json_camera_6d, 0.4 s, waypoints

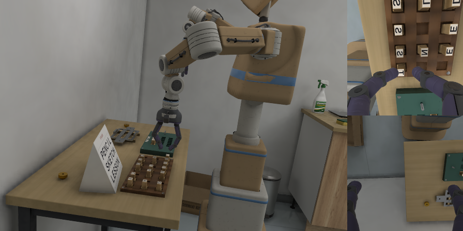R 58 -228 1573, -11 97 23, -16 21 -96, 126, tips 0 -74 146, 0 74 147. L -29 115 1098, -11 97 23, -99 -13 6, 19, tips 0 18 146, 0 -18 146. Base. Camera 443, 11 -97 -23
{"right": {"position": [0.058, -0.228, 1.573], "rotation": [0.981, 0.140, -0.133, -0.161, 0.210, -0.964], "gripper": 0.126, "thumb": [0.000, -0.074, 0.146], "index": [0.000, 0.074, 0.147]}, "left": {"position": [-0.029, 0.115, 1.098], "rotation": [-0.085, 0.226, -0.971, -0.990, -0.126, 0.057], "gripper": 0.019, "thumb": [0.000, 0.018, 0.146], "index": [0.000, -0.018, 0.146]}, "base": [0.000, 0.000, 0.000]}

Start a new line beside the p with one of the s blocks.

{"right": {"position": [0.058, -0.228, 1.573], "rotation": [0.981, 0.140, -0.134, -0.161, 0.210, -0.964], "gripper": 0.126, "thumb": [0.000, -0.074, 0.146], "index": [0.000, 0.074, 0.147]}, "left": {"position": [-0.026, 0.159, 1.085], "rotation": [-0.085, 0.221, -0.972, -0.991, -0.122, 0.059], "gripper": 0.019, "thumb": [0.000, 0.018, 0.146], "index": [0.000, -0.018, 0.146]}, "base": [0.000, 0.000, 0.000]}
